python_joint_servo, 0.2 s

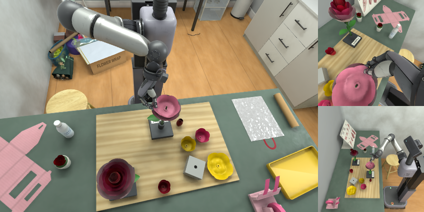R joints 142 41 60 117 101 83 -11, 469 -91 1181, 46 42 -78, 3 -89 -46, 0, tips 13 34 105, 21 45 106, 5 43 106, -8 36 48. Torso joints 838. Base. Camera 761 -179 1713, -47 18 -86, 18 98 10
arm.servo_j([2.487, 0.722, 1.049, 2.043, 1.766, 1.443, -0.184])
arm.gripper.move(0.000)
arm.move_thumb(0.013, 0.034, 0.105)
arm.move_index(0.021, 0.045, 0.106)
arm.move_middle(0.005, 0.043, 0.106)
arm.move_ring(-0.008, 0.036, 0.048)
torso.move(0.838)
base.move(0.000, 0.000, 0.000)

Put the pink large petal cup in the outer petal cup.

arm.servo_j([2.485, 0.717, 1.046, 2.047, 1.763, 1.444, -0.176])
arm.move_thumb(0.014, 0.043, 0.102)
arm.move_index(0.019, 0.040, 0.104)
arm.move_middle(0.005, 0.037, 0.103)
arm.move_ring(-0.008, 0.035, 0.048)
